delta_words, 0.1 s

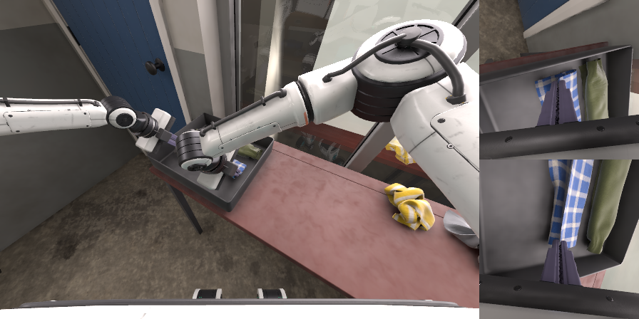R -13 436 326, 28 85 45, 45 -53 72, 3. L -219 434 454, 28 85 45, 44 -53 72, 2. Base. Head 0 49. Camera 1276, 0 75 66, 100 0 0

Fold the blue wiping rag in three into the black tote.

R left 3 down 5 near 4 tipaway 1 close 2 L left 3 down 6 near 5 tipaway 1 tipright 1 close 2 B500500500
